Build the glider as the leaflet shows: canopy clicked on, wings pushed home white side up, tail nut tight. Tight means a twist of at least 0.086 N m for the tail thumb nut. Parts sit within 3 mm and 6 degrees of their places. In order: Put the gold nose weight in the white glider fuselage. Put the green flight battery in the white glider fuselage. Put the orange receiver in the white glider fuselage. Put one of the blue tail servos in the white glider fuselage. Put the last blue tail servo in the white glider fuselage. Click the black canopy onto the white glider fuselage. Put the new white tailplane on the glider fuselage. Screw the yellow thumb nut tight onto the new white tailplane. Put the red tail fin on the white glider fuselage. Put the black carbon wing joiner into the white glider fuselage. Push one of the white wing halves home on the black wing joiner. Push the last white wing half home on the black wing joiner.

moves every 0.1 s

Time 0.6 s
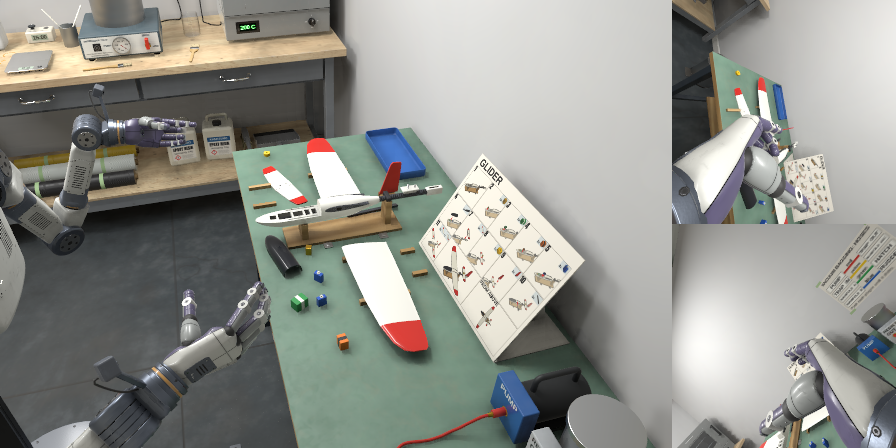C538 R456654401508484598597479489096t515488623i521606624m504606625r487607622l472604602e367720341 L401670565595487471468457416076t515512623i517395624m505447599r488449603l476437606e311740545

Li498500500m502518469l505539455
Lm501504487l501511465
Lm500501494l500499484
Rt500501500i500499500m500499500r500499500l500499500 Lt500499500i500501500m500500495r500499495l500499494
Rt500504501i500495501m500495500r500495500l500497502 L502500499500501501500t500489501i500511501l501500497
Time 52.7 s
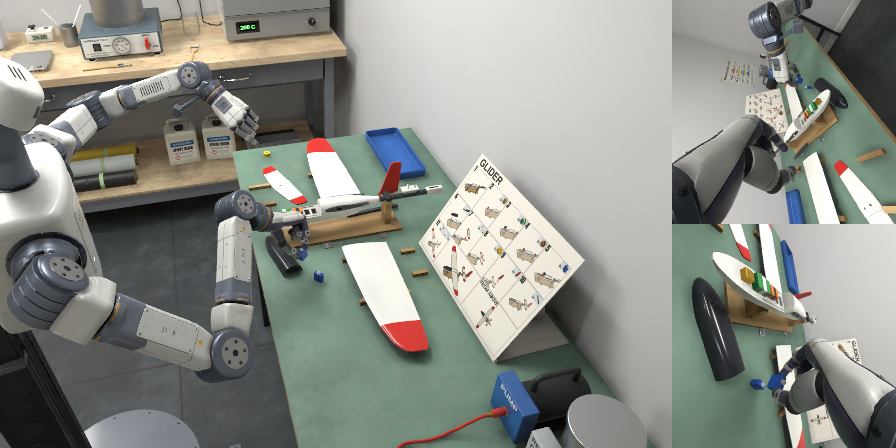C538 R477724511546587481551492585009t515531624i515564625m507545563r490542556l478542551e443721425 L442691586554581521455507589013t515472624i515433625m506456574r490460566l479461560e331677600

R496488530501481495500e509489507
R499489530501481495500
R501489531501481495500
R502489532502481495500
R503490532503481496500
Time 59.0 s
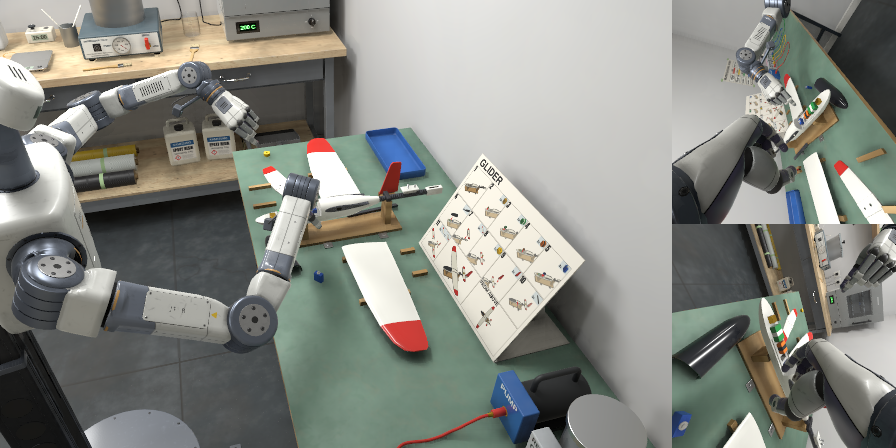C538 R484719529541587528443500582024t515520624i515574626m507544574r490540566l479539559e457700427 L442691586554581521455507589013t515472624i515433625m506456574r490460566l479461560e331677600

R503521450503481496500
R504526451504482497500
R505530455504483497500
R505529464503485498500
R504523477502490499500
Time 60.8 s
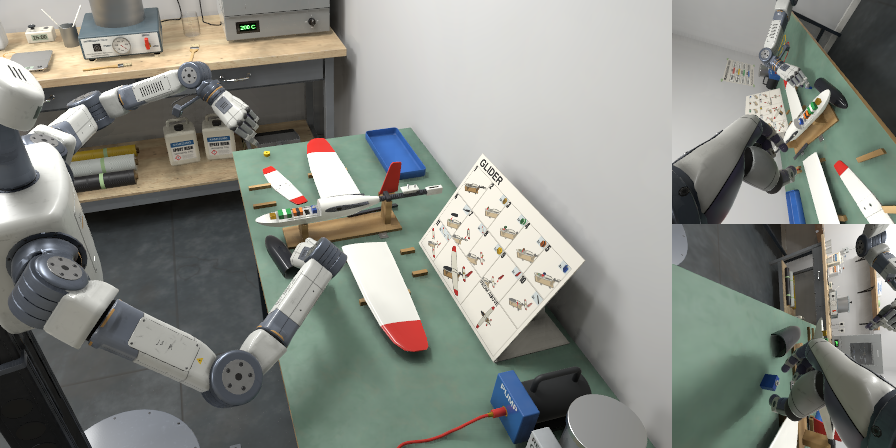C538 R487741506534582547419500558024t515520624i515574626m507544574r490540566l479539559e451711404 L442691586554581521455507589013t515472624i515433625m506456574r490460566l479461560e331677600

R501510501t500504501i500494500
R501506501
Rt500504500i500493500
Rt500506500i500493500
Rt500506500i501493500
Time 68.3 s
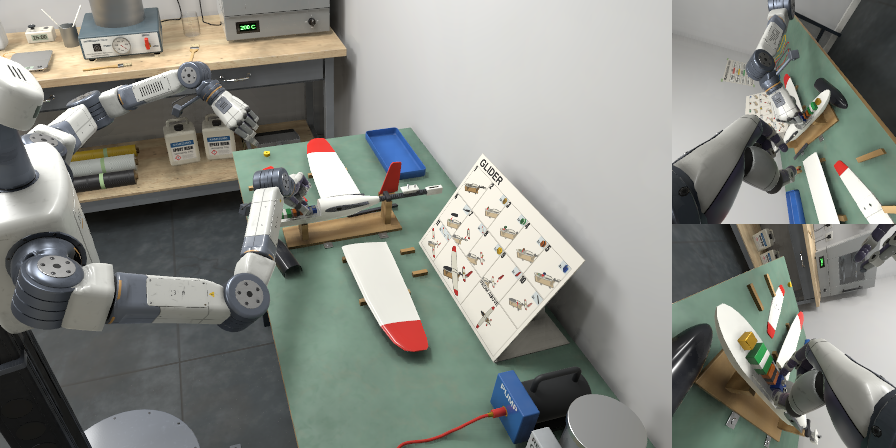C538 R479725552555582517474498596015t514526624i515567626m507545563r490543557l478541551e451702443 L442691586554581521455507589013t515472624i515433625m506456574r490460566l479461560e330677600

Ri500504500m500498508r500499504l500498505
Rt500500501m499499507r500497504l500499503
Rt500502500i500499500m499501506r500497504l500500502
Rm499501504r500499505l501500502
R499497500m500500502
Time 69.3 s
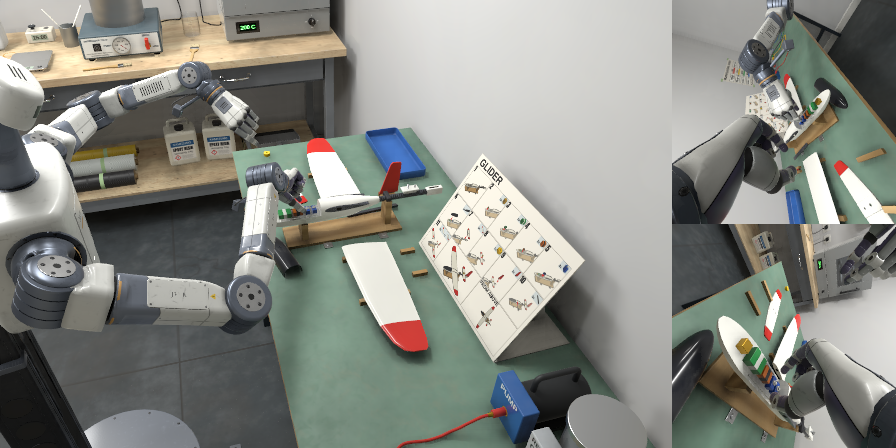C538 R475719549555582517474497596019t515523624i515571625m506543574r490540566l479539559e453702440 L442691586554581521455507589013t515472624i515433625m506456574r490460566l479461560e330677600

R499502492
hold
R501501499
hold
hold
Rt500499501i500501501
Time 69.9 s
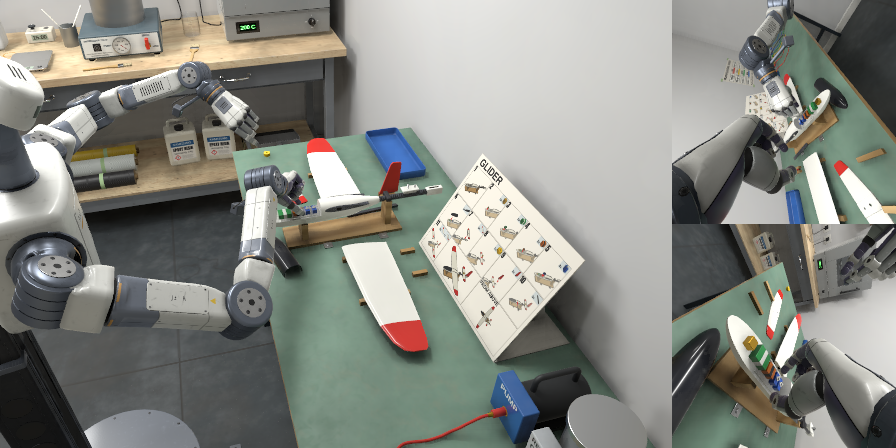C538 R475719546555582517474498596019t515523624i515571625m506543574r490540566l478539560e453702438 L442691586554581521455507589013t515472624i515433625m506456574r490460566l479461560e330677600

Rt499492502i501510502m500501511
Rt499479502i502519502m499515535
Rt500471499i505528499m499537547
Rt501473497i507524497m500554537
Ri506515497m501544516
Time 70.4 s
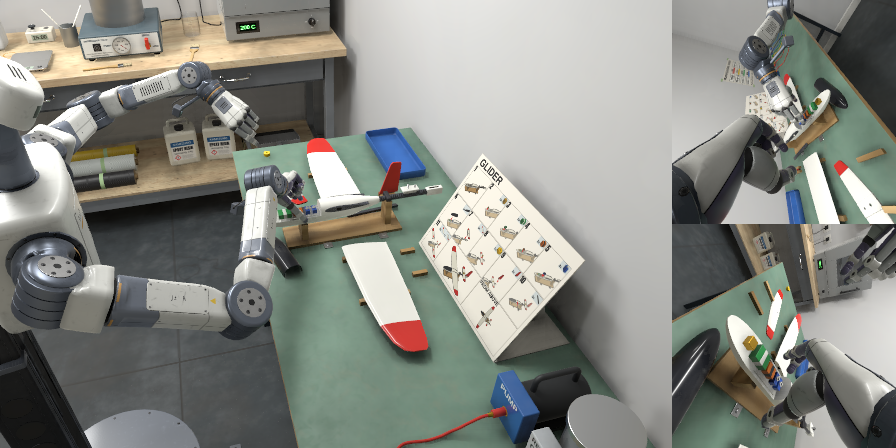C538 R475719546555582517474498597078t515495625i520600626m505577623r490540566l478539560e453702438 L442691586554581521455507589013t515472624i515433625m506456574r490460566l479461560e330677600

Rt500493498m501529502
Rm501514499
Rm501507500
hold
R499497499499501500500t500511501i500488501m500487500
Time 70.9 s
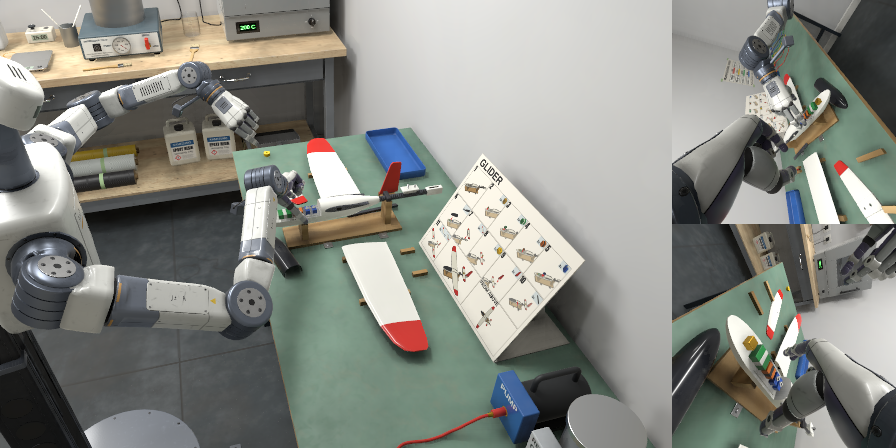C538 R475719546555582517474498597096t515488623i523605625m507606625r490540566l478539560e453702438 L442691586554581521455507589013t515472624i515433625m506456574r490460566l479461560e330677600

R499490496499503501500m500488500
R498486492500507501500t500514501i500488500m500488500
R497487486500513502500t500503500i500501500m500499500
R495492483499517503500t500508500i500498500m500496500r500500499l501500498
R495497482499519504500t500502500i500499500m500499500r499500500l501500500e500501499
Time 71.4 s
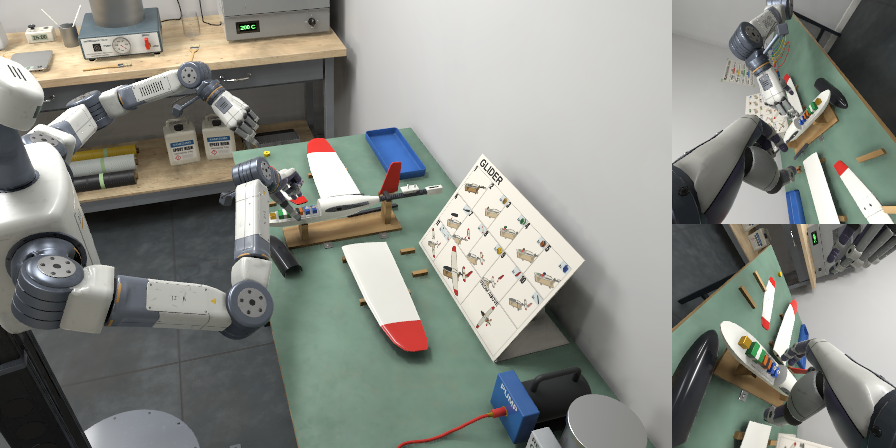C538 R473714540554584505495498600074t515504625i523593626m506592625r490540565l479539559e454702437 L442691586554581521455507589013t515472624i515433625m506456574r490460566l479461560e330677600

R495501483499519504500t500508500i500495500m500496500r500500499l500500499
R495504483500519504500t500501500i500501500m500499500r500500501l500500501
R494505485500519504500t500506500i500498500m500496500r500500499l500500499
R495506486500519503500t500497500m500499500r500500501l500500501
R496508487500519503500
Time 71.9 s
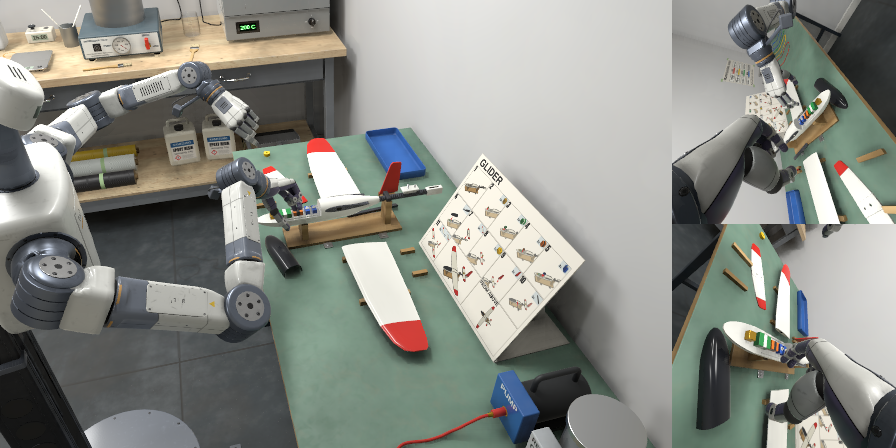C538 R470716530546588487529498596067t515507625i523589626m506589625r490540566l478539559e452705438 L442691586554581521455507589013t515472624i515433625m506456574r490460566l479461560e330677600

R495510487500519504500
R495511489500519504500
R496511491501519503500
R496513493501519503500
R496514494501519503500
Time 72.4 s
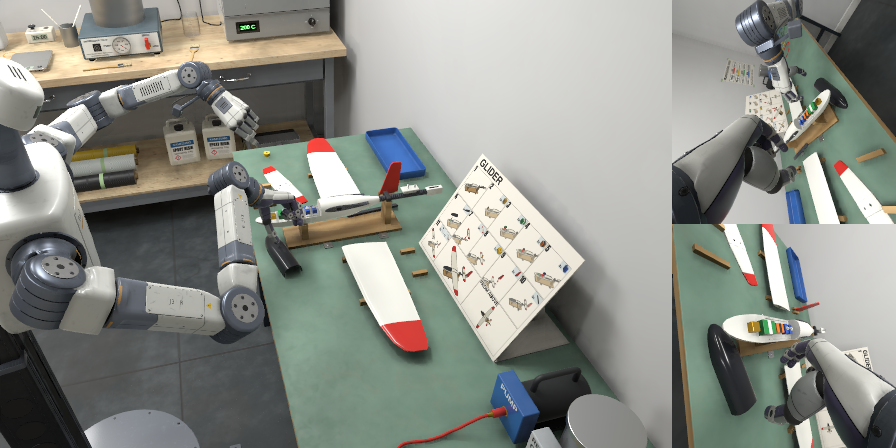C538 R468723525533591475561499579070t515505625i523589626m506589625r490540566l478539560e448709441 L442691586554581521455507589013t515472624i515433625m506456574r490460566l479461560e331677600

R495516497502519503500
R495517499502519502500
R495519503502519502500
R496520506502518502500e490503515
R496519508502516502500e495498513
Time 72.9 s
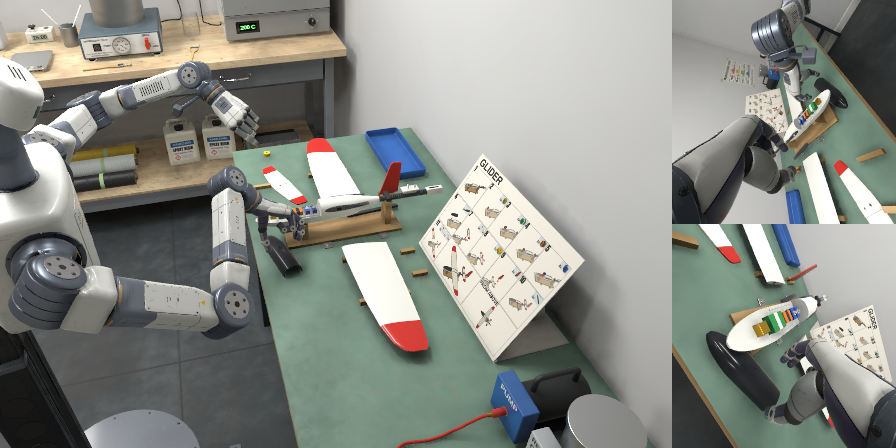C538 R465733525519593470584500554070t515505625i523589626m506589625r490540566l478539560e441714447 L442691586554581521455507589013t515472624i515433625m506456574r490460566l479461560e331677600

R498514508502511501500e498496510
R499508505501506501500e499497506
R499503502
hold
hold
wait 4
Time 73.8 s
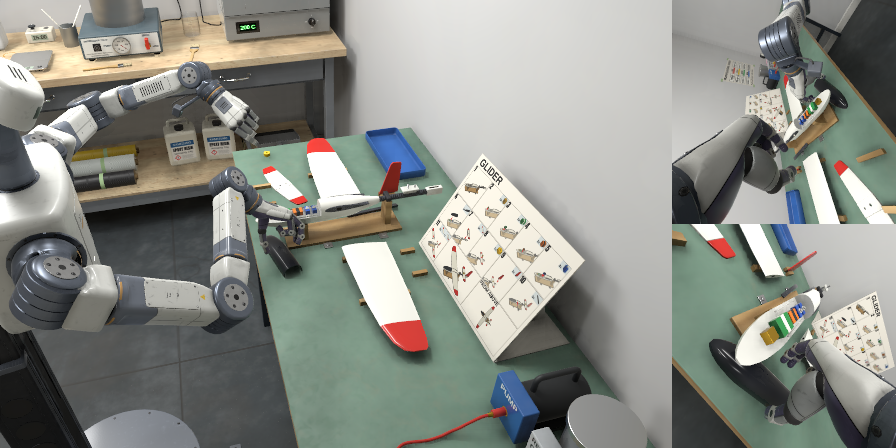C538 R464736527516594470588500547070t515505625i523589626m506589625r490540566l478539560e441712450 L442691586554581521455507589013t515472624i515433625m506456574r490460566l479461560e331677600

R501507499e503498497
R502514499500501500500e506496494
R502518498e504500494
R501518498
R500516499
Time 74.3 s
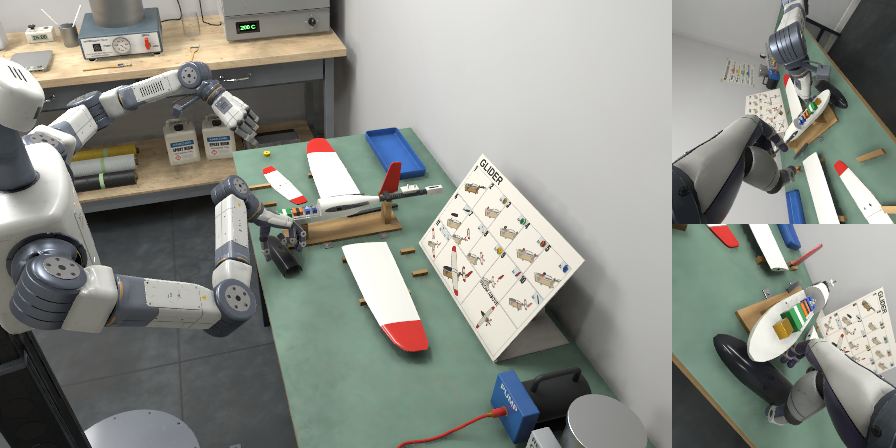C538 R464742527516594469589500546070t515505625i523589626m506589625r490540566l478539560e442712448 L442691586554581521455507589013t515472624i515433625m506456574r490460566l479461560e331677600

R500512499t500504500i501496500m500495500
R501507499
R501504499t500504500i500496500m500495500
Rt500504500i500496500m500495500
R500502499500500500500t500504500i500496500m500495500
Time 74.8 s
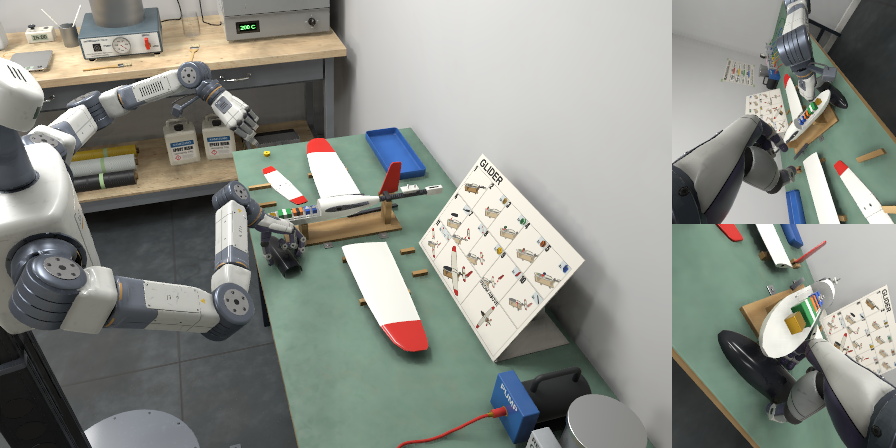C538 R465746526516594470589500546061t515509625i524586626m506583625r490540566l478539560e441714447 L442691586554581521455507589013t515472624i515433625m506456574r490460566l479461560e331677600

Rt500504500m500495500
Rt500504500i500495500m500495500
Rt500504500m500495500
Rt500504500i500495500m500495500
Rt500504500i500495500m500495500
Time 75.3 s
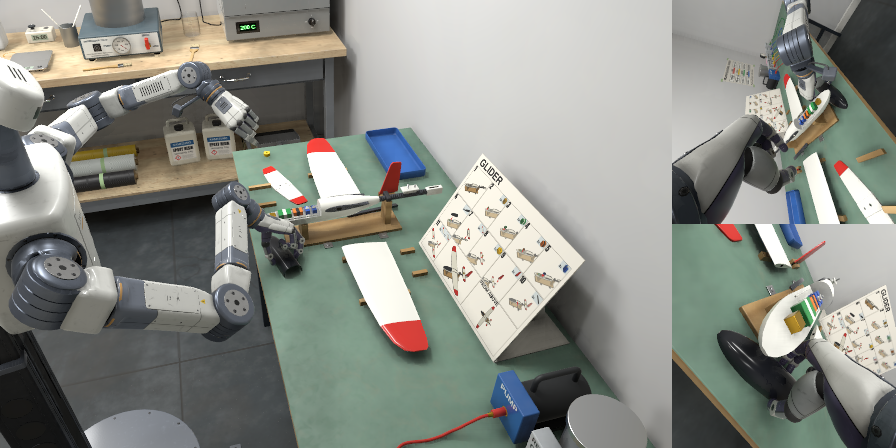C538 R465746526517594470589499546050t515514625i524584625m506576625r490540566l478539560e441714447 L442691586554581521455507589013t515472624i515433625m506456574r490460566l479461560e331677600

Rt500499500m500499500
Ri500495500
Ri500495500m500501500
hold
Ri500495500
hold
R499501499i500495500
R499495499i501495500
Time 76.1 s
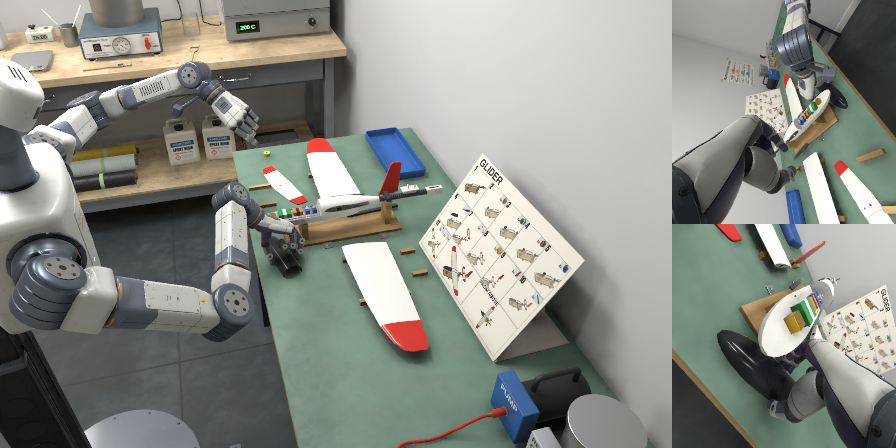C538 R465745526516594470589499546048t515513625i523577626m506576626r490540566l478539560e441714447 L442691586554581521455507589013t515472624i515433625m506456574r490460566l479461560e331677600

R499488500i501495500
R500482501i500494500
R500483501t500502500i500499500m500499500
R500489500t500508499i499497499m500496499r500500499l501500499
Rt501514498i499496498m500494498r500500497l501500497
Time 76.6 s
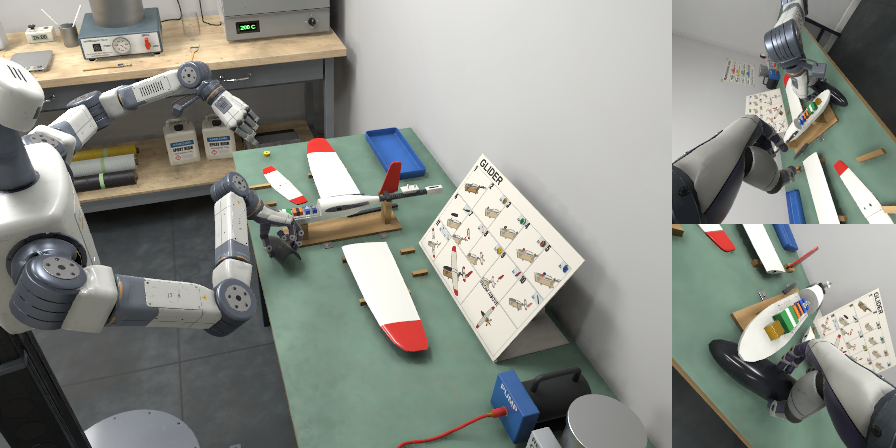C538 R465739526516594470589500546045t515514624i524574625m506575625r490540566l479539560e443712448 L442691586554581521455507589013t515472624i515433625m506456574r490460566l479461560e331677600

Rt501516498i499493499m500493498
Ri499492499r500500497l501500497
Rt501515498i499491499m500493498r500500497l501500497
Rr500500497
Rr500500497l500500498
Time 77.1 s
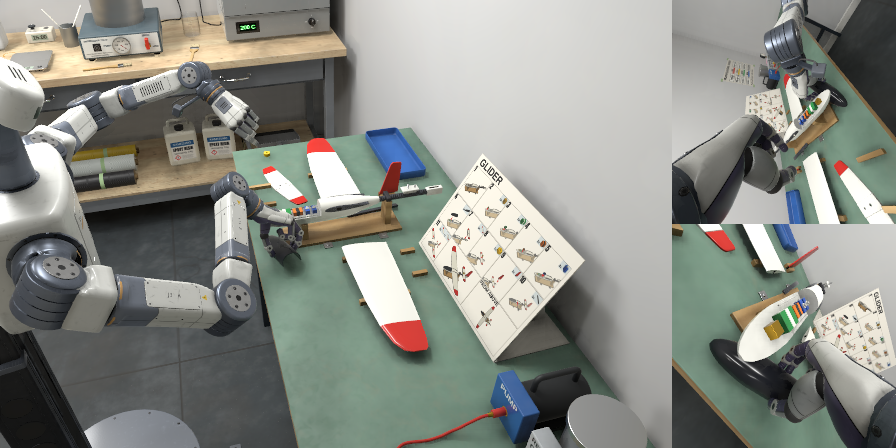C538 R465739526516594470589500546044t515516624i523574625m507574625r490540561l479539555e443712448 L442691586554581521455507589013t515472624i515433625m506456574r490460566l479461560e331677600

Rr500500497l500500498
hold
Rr500501498l500501498
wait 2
Rr499501499l500501499
hold
R502503497
R503508494r500501499l500501499
R504512491
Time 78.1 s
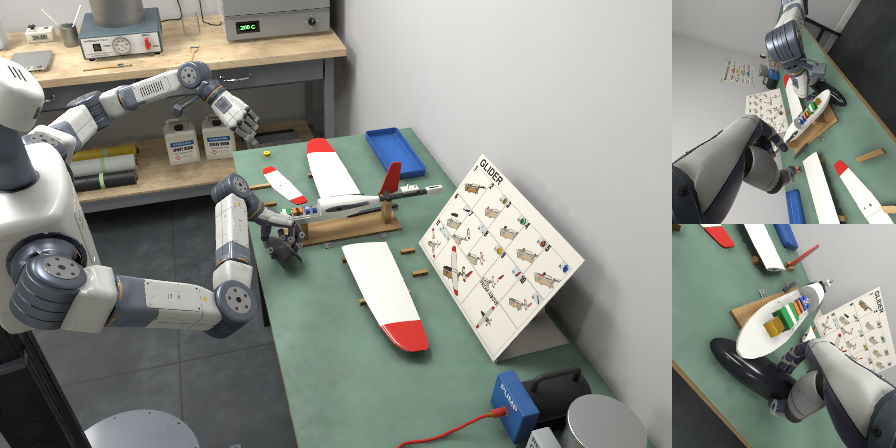C538 R465740525516594470589500546044t515516624i523574625m507574625r490541557l478541551e443712447 L442691586554581521455507589013t515472624i515433625m506456574r490460566l479461560e331677600

R505513491
R504513492r500502499
R502511495t501512499i500493499m499495499r500501499
R501507498t500505500i500497500m500498500r499500500
Rt500499500i500501500m500501500r500499501
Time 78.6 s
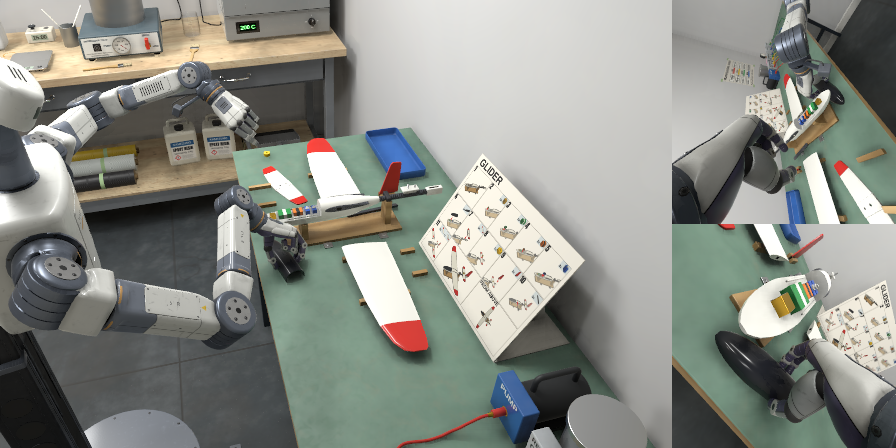C538 R467745522516594470589500546044t515515625i524574626m506574625r490543556l478542551e443715443 L442691586554581521455507589013t515472624i515433625m506456574r490460566l479461560e331677600

Rt500497500i500503500m500504500
Rt500496500i500505500m500505500
Rt500492500i500512500m500510500r500499504l500499501
R500502500t500494500i500513500l501498505
Rt500498500i500513500r500497504l500499504
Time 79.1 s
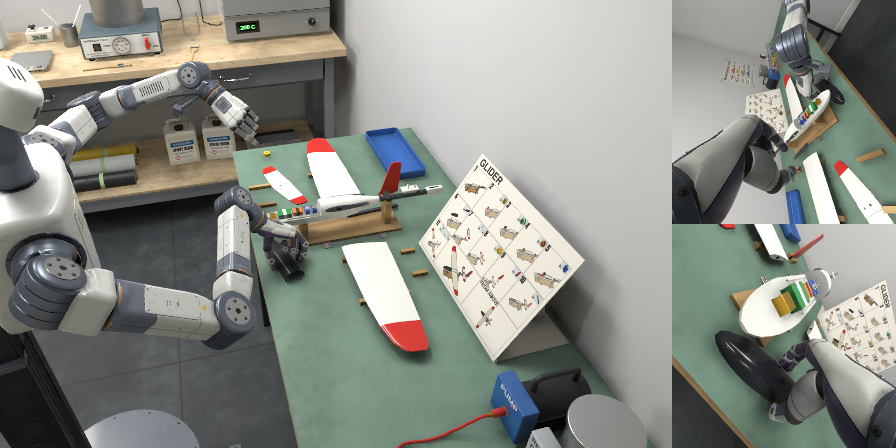C538 R467746522516594470589499546061t515507625i523583625m506583625r490541559l478540552e443715443 L442691586554581521455507589013t515472624i515433625m506456574r490460566l479461560e331677600

Rt500501500i500509499r500499505l501499506
Rt500502500i501506499
Ri501503500r500501503l501499504
Ri501500500r500500502l500500502
Ri501499500r500500502l500500501
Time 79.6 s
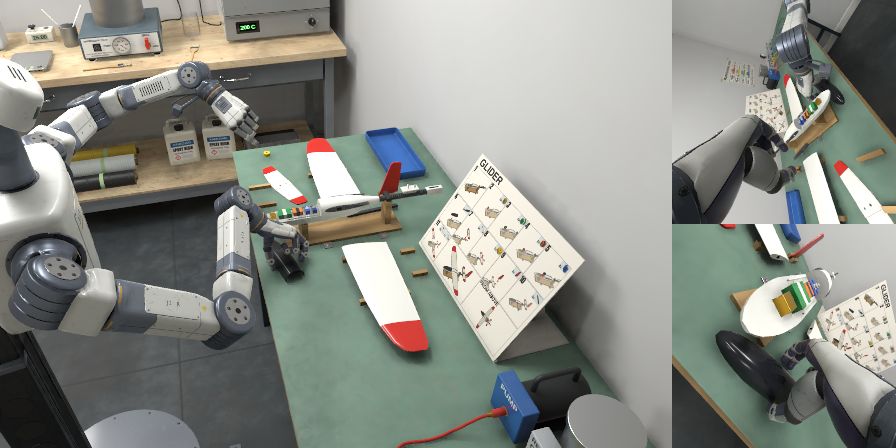C538 R467746522516594470589499546064t515509625i523590625m506585625r490540565l479539559e443715443 L442691586554581521455507589013t515472624i515433625m506456574r490460566l479461560e331677600

R499501503i501498500
R496501507i501497501
R495501510i501497501
R495501510i501496501e498496509
R496502507
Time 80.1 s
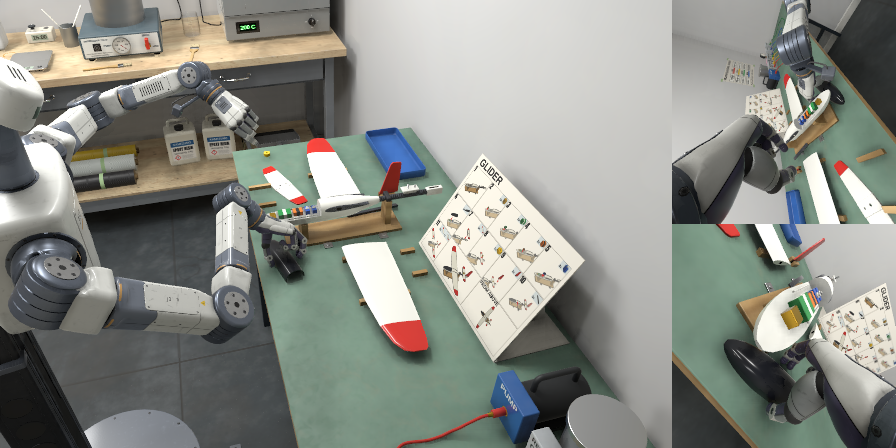C538 R465746525516594470589499546062t515509625i523587626m506585625r490540566l479539559e442714446 L442691586554581521455507589013t515472624i515433625m506456574r490460566l479461560e331677600

R498502503i502497500
Ri502497500
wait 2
R497501501i501497500
R496501500t500504500i501494500m500495500
R497502500i500495500
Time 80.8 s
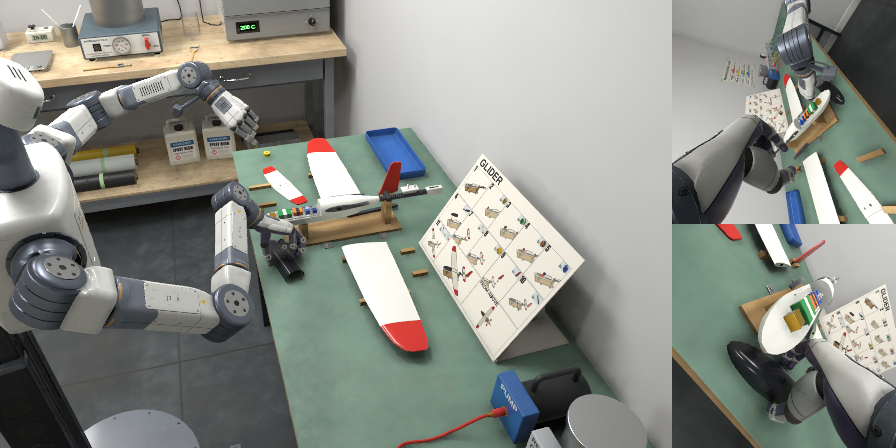C538 R465746526516594470589499546060t515509625i524585625m506584625r490540566l479539559e441714447 L442691586554581521455507589013t515472624i515433625m506456574r490460566l479461560e331677600

Rt500504500i499495500m500495500
R500503499t500504500i499495500m500495500
Rt500504500m500495500
Rt500504500i500495500m500495500
Rt500504500m500495500
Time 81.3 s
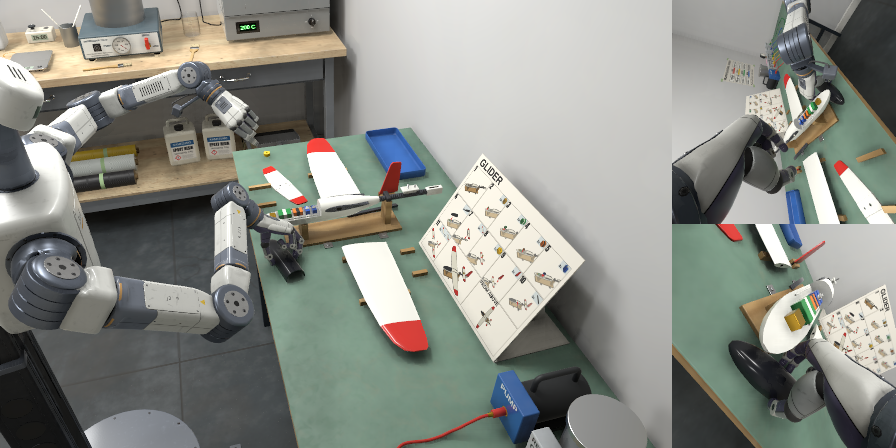C538 R465746526517594470589499546049t515515625i524582625m506576625r490540566l479539559e441714447 L442691586554581521455507589013t515472624i515433625m506456574r490460566l479461560e331677600

Rt500499500m500501500
Ri500495500m500501500
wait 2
Ri500495500
R499502499
R499495499
R499488500t500503500i500499500m500498500
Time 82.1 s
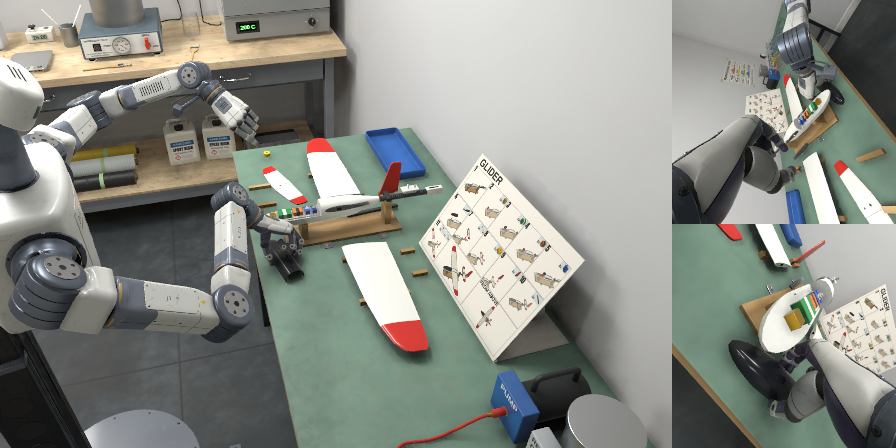C538 R464745526516594470589499546048t515514625i523578626m506577625r490540566l479539559e442714447 L442691586554581521455507589013t515472624i515433625m506456574r490460566l479461560e331677600

R500483501t500509499i500498500m500495499r500501498l500500499
R500483500t501515498i500496499m500492498r500500497l500500497
R500489500t500505500i500495500m500495500r500500501l500500501
Rt500502501i500495500m500497501r500500502
Rt499501501i500496500m500497501r500500502
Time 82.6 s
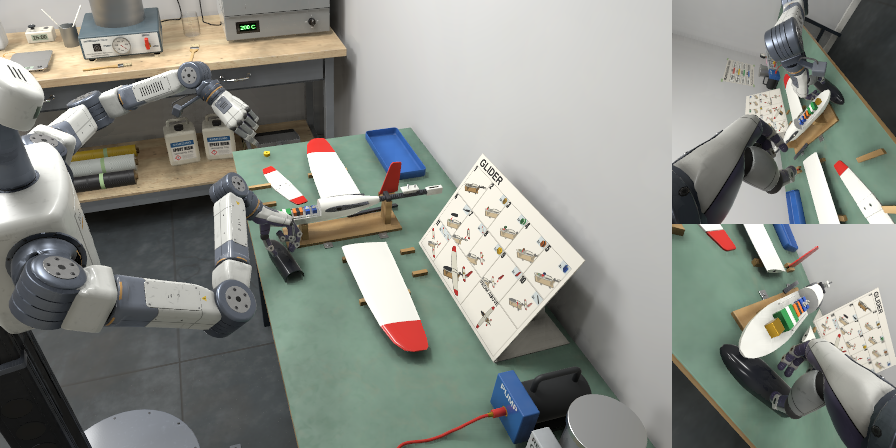C538 R464739526516594470589500546033t515524624i523573625m506570625r490540566l478539559e443712448 L442691586554581521455507589013t515472624i515433625m506456574r490460566l479461560e331677600

Rt500503500i500495500m500496500
Rt500505500i500495500m500495500
Rt500505500i500496500m500495500
Ri500495500m500495500
Rt500505500i500495500m500495500
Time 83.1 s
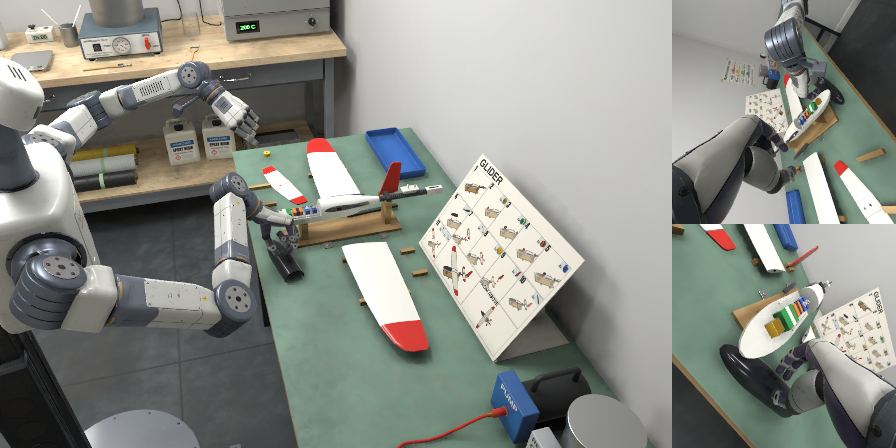C538 R464739526516594470589500546020t515530625i523566625m506562625r490540566l478539560e443712448 L442691586554581521455507589013t515472624i515433625m506456574r490460566l479461560e331677600

Rt500504500i500495500m500495500
Rt500505500i500495500m500495500
Rt500505500i500495500m500495500
Rt500505500i500495500m500495500
Rt500505500i500495500m500495500
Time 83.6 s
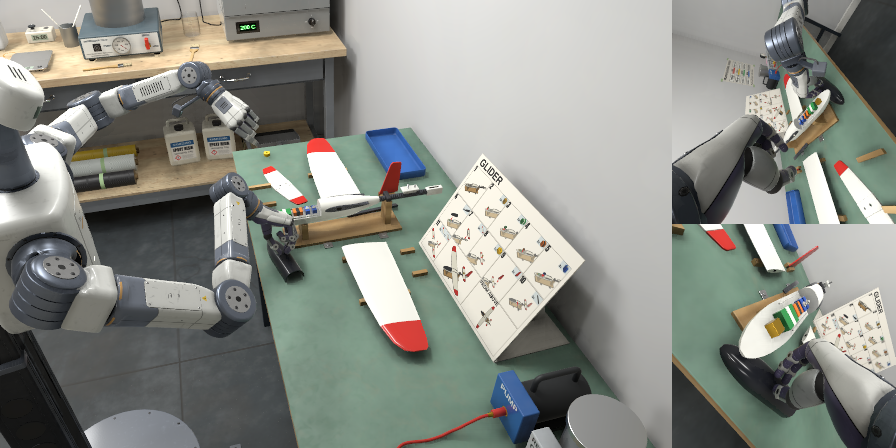C538 R464739526516594470589500546006t515536625i524559626m506556625r490540566l478539560e443712448 L442691586554581521455507589013t515472624i515433625m506456574r490460566l479461560e331677600

Rt500505500i500495500m500496500
Rt500487500i500512500m500515500
Rt500474500i500524500m500525500
Rt500469500i500529500m500530500
Ri500520499m500521499
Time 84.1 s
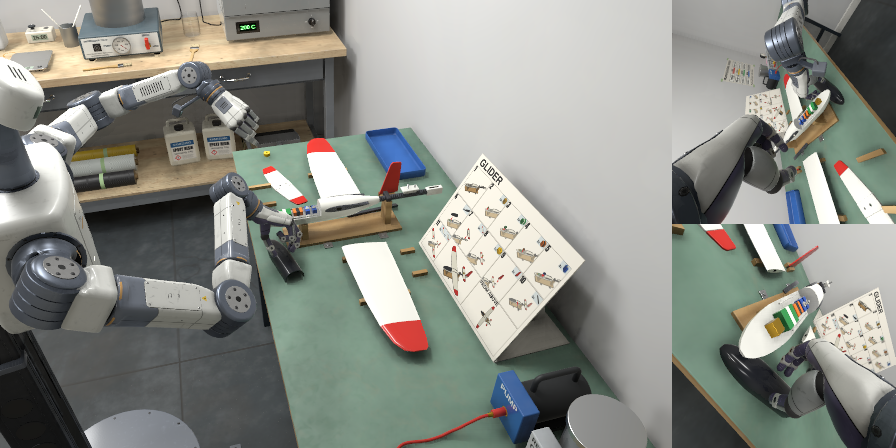C538 R464739526516594470589500546044t515517625i524577626m507575626r490540566l478539560e443712448 L442691586554581521455507589013t515472624i515433625m506456574r490460566l479461560e331677600

hold
Rt500497499m500504500
Ri500501500
hold
hold
hold
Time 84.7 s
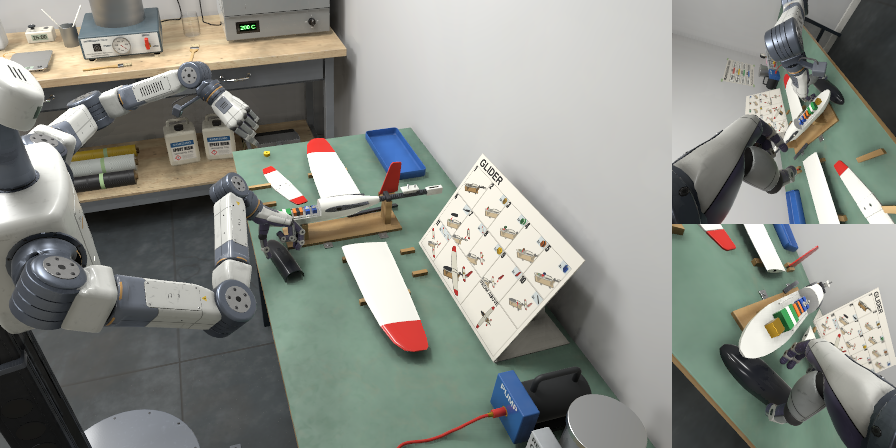C538 R464739526516594470589500546064t515508624i524586625m507586625r490540566l478539560e443712448 L442691586554581521455507589013t515472624i515433625m506456574r490460566l479461560e331677600

R500502500
R500506500
R500510499
R500514499500501500500
R500514500
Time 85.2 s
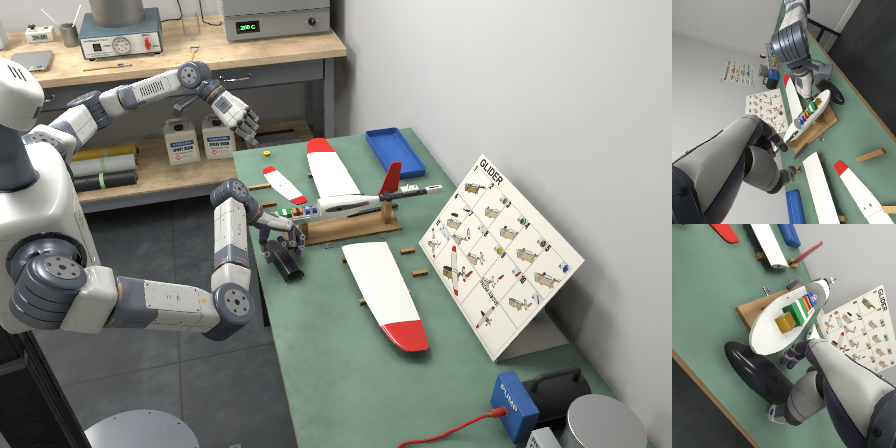C538 R464743525516594470589500546064t515508624i524586625m507586625r490540566l478539560e442714447 L442691586554581521455507589013t515472624i515433625m506456574r490460566l479461560e331677600

R500512500
R500508500
hold
hold
Rt500506500i500494500m500495500
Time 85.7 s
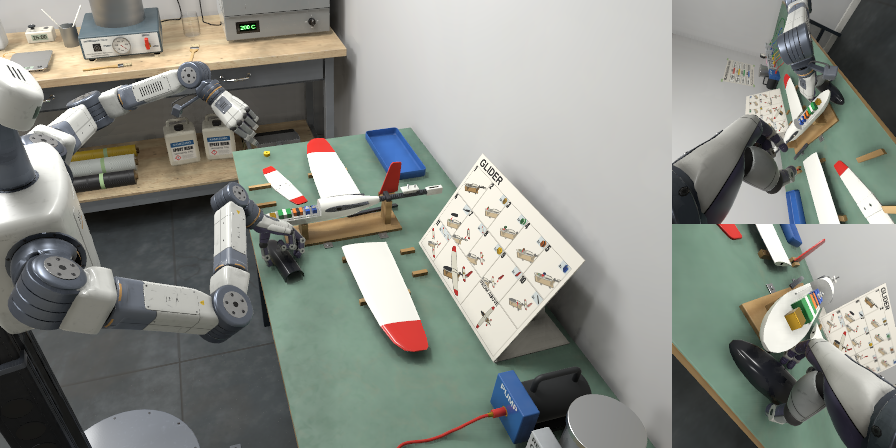C538 R464746526516594470589499546064t515508624i523586625m507586625r490540566l478539560e441715447 L442691586554581521455507589013t515472624i515433625m506456574r490460566l479461560e331677600

hold
Rt500506500m500495500
Rt500505500i500494500m500495500
Rm500495500
Rt500504500i501495500m500495500
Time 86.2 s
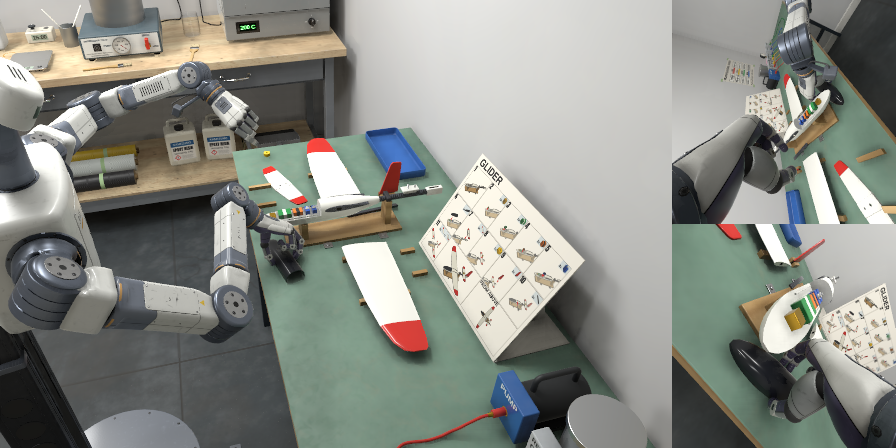C538 R464746526516594470589499546050t515516624i523583625m507578625r490540566l478539560e441715447 L442691586554581521455507589013t515472624i515433625m506456574r490460566l479461560e331677600

Rt500503500i501500500m500495500
Rt499500500i501499500m500499499
Rt500506499i500496500m500497499r500500499l500500499
Rt501513498i500492500m500494498r500500497l501500497
Rt501517497i500490500m499492498
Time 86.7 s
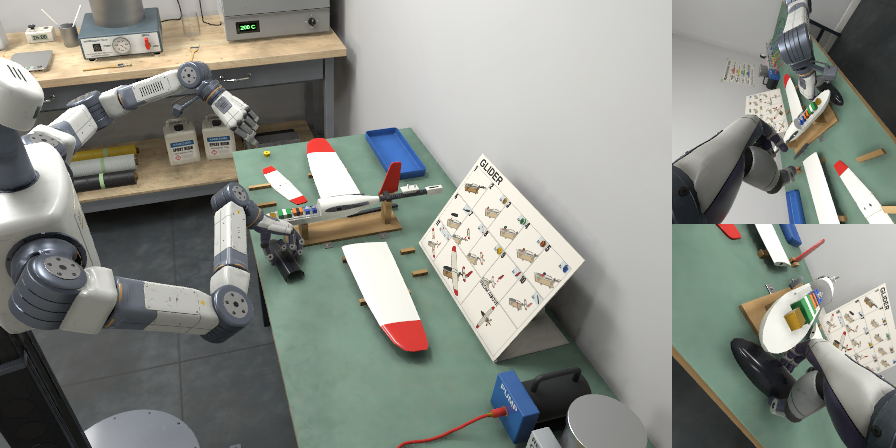C538 R465746526516594470589499546045t516519624i523581625m507577625r490540564l479539558e441715447 L442691586554581521455507589013t515472624i515433625m506456574r490460566l479461560e331677600

Rm499491498r500500497l501501497
Rt500515497i500491499m500488497r500500497l501500497
Rr500500497
Rr500500497l500500498
Ri500493499r500500497l500500498
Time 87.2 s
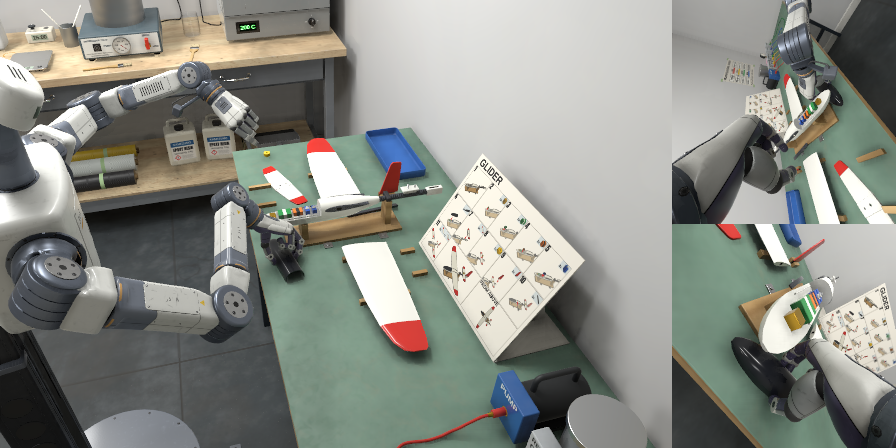C538 R465746526516594470589499546044t516519624i523579625m507577625r490540560l479540554e441715447 L442691586554581521455507589013t515472624i515433625m506456574r490460566l479461560e331677600

hold
Rr500501497l500501498
hold
R499501500
R499497500r499501499l500501499
R499492500
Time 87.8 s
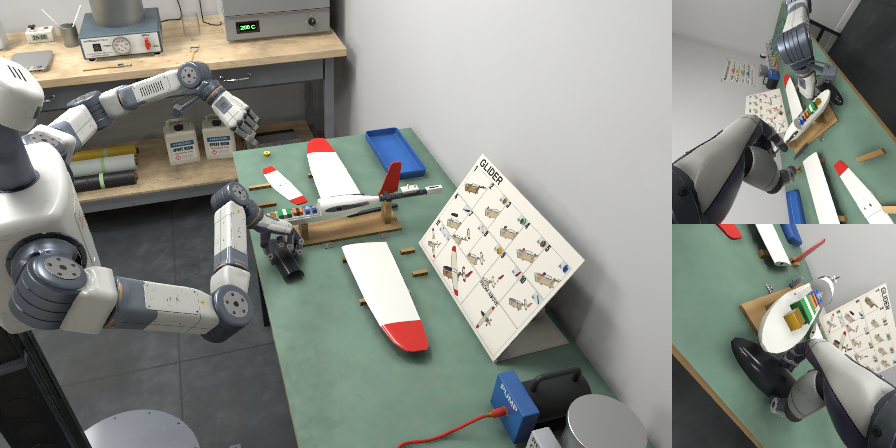C538 R464745526516594470589500546044t516519624i524578625m507576625r490541557l478541552e441715447 L442691586554581521455507589013t515472624i515433625m506456574r490460566l479461560e331677600

R500487500
R500487500r500502499e505492502
R500491500
hold
hold
hold
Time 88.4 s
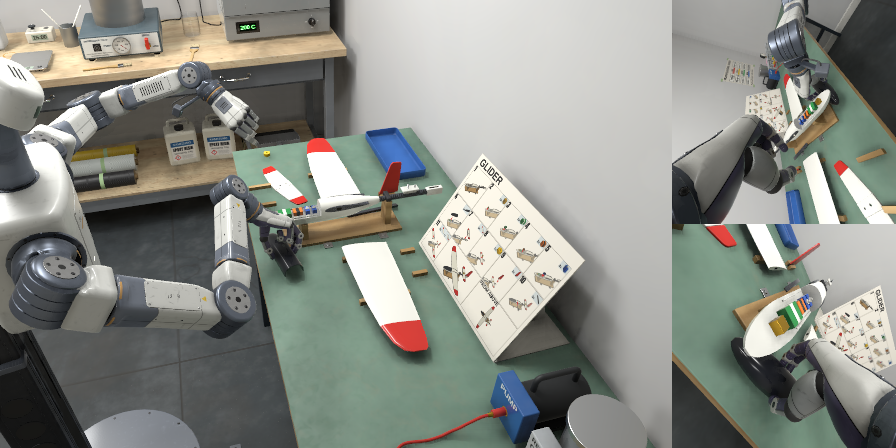C538 R464741526516594470589500546044t516519624i524578625m507576625r490543556l478542551e442712448 L442691586554581521455507589013t515472624i515433625m506456574r490460566l479461560e331677600

hold
R502495494500498500500
R503488487500495500500
R505478479500489500500
R506471476500484500500
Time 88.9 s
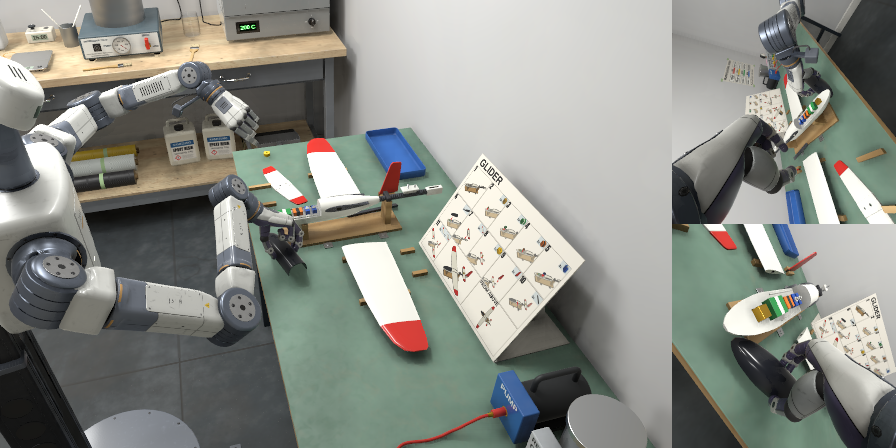C538 R466734519519594472583500556044t516519624i524578625m507576625r490543556l478542551e446712442 L442691586554581521455507589013t515472624i515433625m506456574r490460566l479461560e330677600

R506469483500482500500
R504471493500481500500
R501475502500481500500
R500479508500481500500
R499482514500481500500
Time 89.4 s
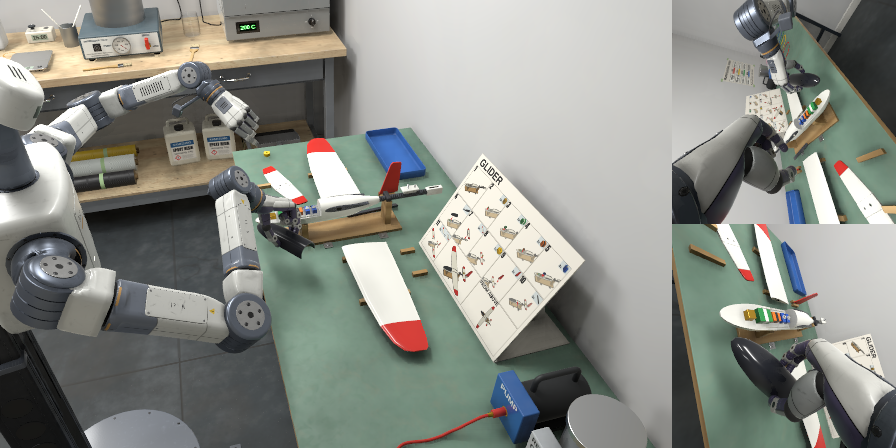C538 R467720519528594480559499581044t516519624i524578625m507576625r490543556l478542551e453706433 L442691586554581521455507589013t515472624i515433625m506456574r490460566l479461560e330677600

R499484518501480500500
R499486522501480500500e506487504
R498488524501481499500
R498490527501481499500
R498493528501481500500
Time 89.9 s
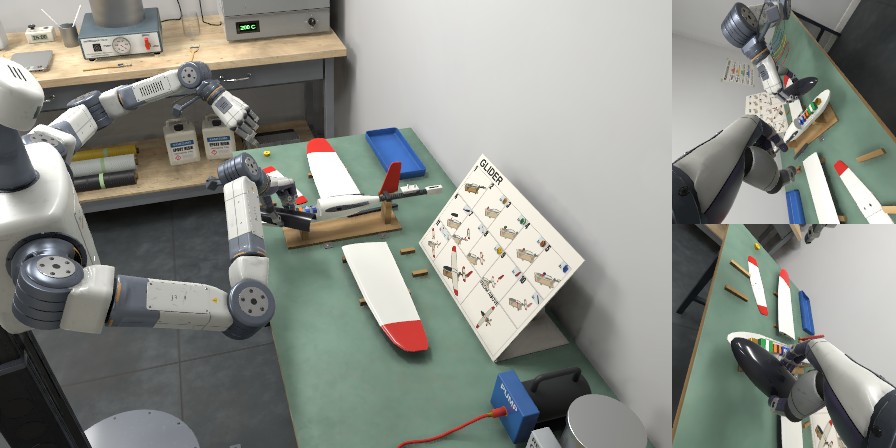C538 R467714532534594492526498596044t516519624i524578625m507576625r490543556l478542551e455700436 L442691586554581521455507589013t515472624i515433625m506456574r490460566l479461560e331677600

R498495528501481500500
R499498528501480500500
R500501527501480500500
R501504525501481500500
R503509521501481500500
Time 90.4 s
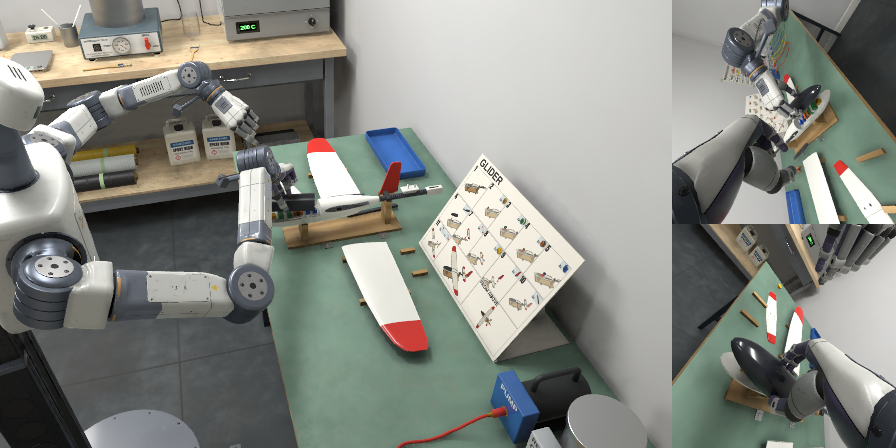C538 R467714547535594505490498600044t516519624i524578625m507576625r490543556l478542551e454696443 L442691586554581521455507589013t515472624i515433625m506456574r490460566l479461560e331677600

R505513515501483500500
R506514506501487500500
R506512499501491500500
R504508497
hold
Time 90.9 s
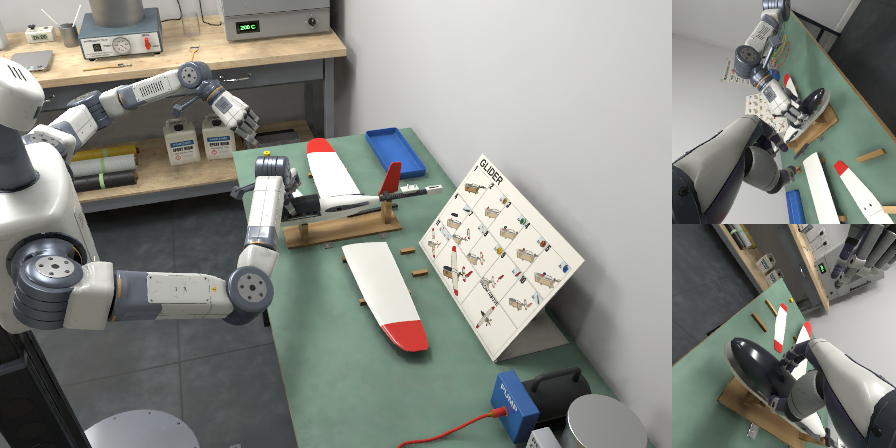C538 R469720549533594512473497596044t516519624i524578625m507576625r490543556l478542551e454698443 L442691586554581521455507589013t515472624i515433625m506456574r490460566l479461560e331677600

hold
hold
R500500500
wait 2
R500503501499499500500
R500506501497499500500
